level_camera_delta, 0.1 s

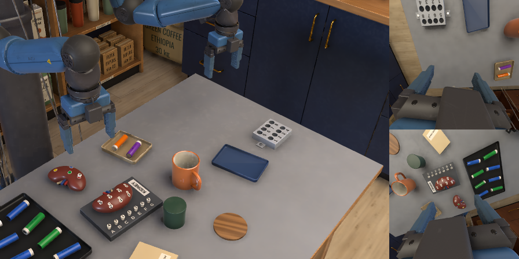R -199 721 847, 0 100 0, -80 0 -60, 94. L 127 764 1255, 0 100 0, -80 0 -60, 94. Base. Camera 988, 4 63 78, 100 -6 0

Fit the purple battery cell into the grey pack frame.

R499499501500500500500 L500500501500500500500 B500500500
